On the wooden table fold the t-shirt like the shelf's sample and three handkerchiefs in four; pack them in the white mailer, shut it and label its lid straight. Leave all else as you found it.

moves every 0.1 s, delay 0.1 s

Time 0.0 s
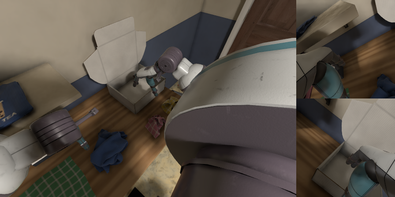C550 R498637382500600500417500556119t521486652i530630654m506630655e609627314 L426631307500600500583500444119t522514652i530370654m506370654e367569210 E444550

hold
E509499
E532496
E566491
E600486
E626483
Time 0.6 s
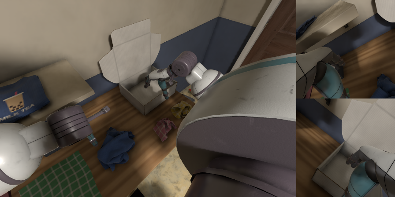C549 R529638379500600500431500572119t521486652i530630654m506630655e624628289 L444632321500600500569500428119t522514652i530370654m506370654e366569238 E456549

E639481
E638482
E621484
E592488
E555493
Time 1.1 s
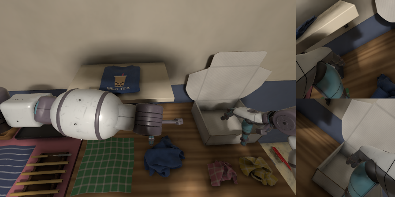C544 R615640329500600500491500600119t521486652i530630654m506630655e634630200 L512634336500600500510500400119t522514652i530370654m506370654e399571319 E495544

hold
hold
hold
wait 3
B499500500
B491501497
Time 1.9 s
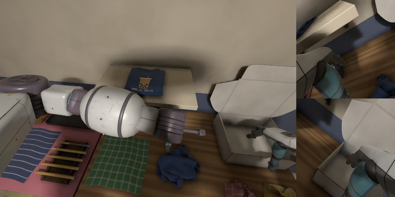C543 R624640318500600500500500600119t521486652i530630654m506630655e631630187 L522634334500600500500500400119t522514652i530370654m506370654e408571328 E500543

B478503492
B463504487
B451506483
B442507480
B438508478
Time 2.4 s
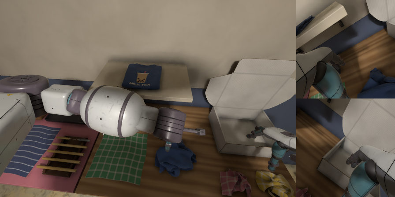C543 R624640318500600500500500600119t521486652i530630654m506630655e630630183 L522634334500600499500499400119t522514652i530370654m506370654e408571325 E500543

B439507479
B445507481
B454506484
B466504488
B481502493
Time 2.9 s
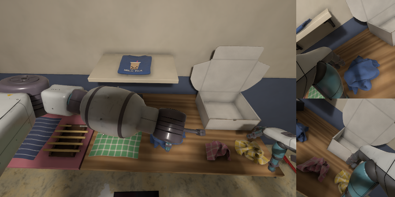C543 R624640318500600501500499600119t521486652i530630654m506630655e631630187 L522634335500600500500500400119t522514652i530370654m506370654e408571328 E500543

hold
hold
hold
hold
hold
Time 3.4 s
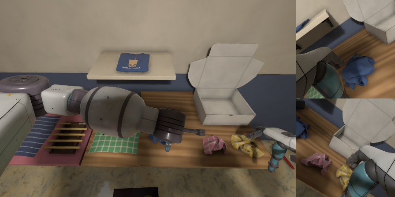C543 R624640317500600500500500600119t521486652i530630654m506630655e631630186 L522634334500600499500499400119t522514652i530370654m506370654e408571327 E500543

hold
hold
hold
hold
hold
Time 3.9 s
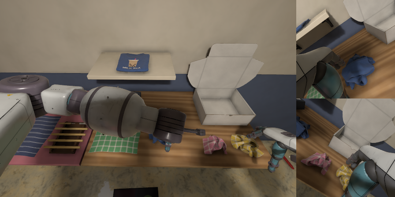C543 R624640318500600500500500600119t521486652i530630654m506630655e631630187 L522634334500600500500500400119t522514652i530370654m506370654e408571328 E500543

hold
hold
L501500500500501500500
L501500501499502501500e499504499
L502499502498503501500e499507498
